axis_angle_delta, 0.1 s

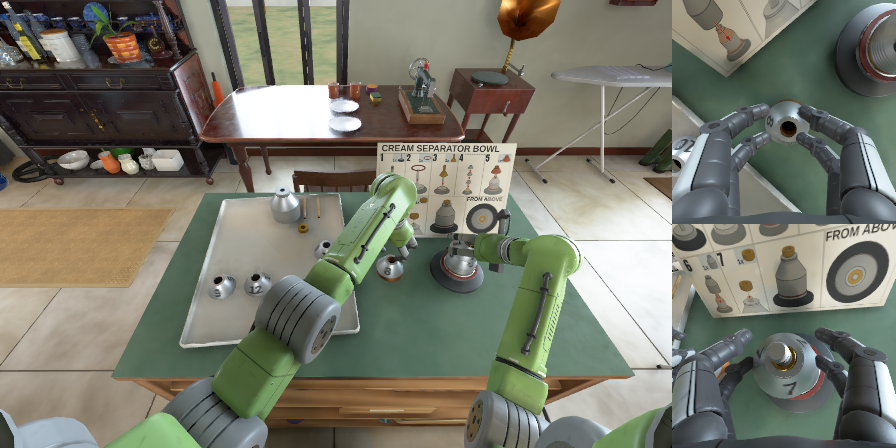R 595 -358 117, 70 15 -70, 4 -98 -17, 70, tips 19 -43 147, 18 42 147, -18 44 147, -18 -44 147. L 604 -166 90, 21 -18 -96, -65 -76 0, 31, tips 18 24 146, 18 -24 147, -18 -23 146, -18 23 146. Base. Camera 115 -3 693, 70 0 -72, 0 -100 0

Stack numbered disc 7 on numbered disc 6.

right position: -0.1 -0.2 -1.1; rotation: -1.00 0.01 0.01 5.5; gripper: 6.9; thumb: 0.0 0.0 0.0; index: 0.0 0.0 0.0; middle: 0.0 -2.7 -0.5; ring: 0.0 2.7 -0.5
left position: -0.5 -0.2 1.7; rotation: 0.69 0.72 -0.10 0.2; gripper: 3.0; thumb: 0.0 0.0 0.0; index: 0.0 0.1 0.0; middle: 0.0 0.0 0.0; ring: 0.0 0.0 0.0
base: 0.0 0.0 0.0
